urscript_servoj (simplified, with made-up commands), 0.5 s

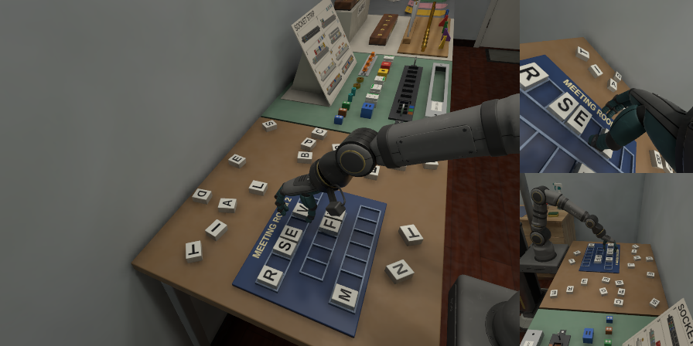R joints 6 6 -1 114 5 23 -8, 510 -38 59, -1 -1 -100, 100 -6 -1, 43, tips 12 11 104, 18 67 105, 3 67 106. Torso joints 380. Base. Camera 360 379 556, 37 -67 -65, -90 -43 -6
servoj([0.1039, 0.1132, -0.0203, 1.9917, 0.0886, 0.4002, -0.1409])
rq_move(119)
set_thumb([0.012, 0.011, 0.104])
set_index([0.018, 0.067, 0.105])
set_middle([0.003, 0.067, 0.106])
set_torso([0.380])
set_base([0.000, 0.000, 0.0000])

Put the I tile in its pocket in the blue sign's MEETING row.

servoj([-0.1261, 0.6064, -0.1051, 1.3304, -0.1420, 0.5811, 0.3184])
rq_move(118)
set_thumb([0.013, 0.011, 0.104])
set_index([0.018, 0.066, 0.105])
set_middle([0.003, 0.067, 0.105])
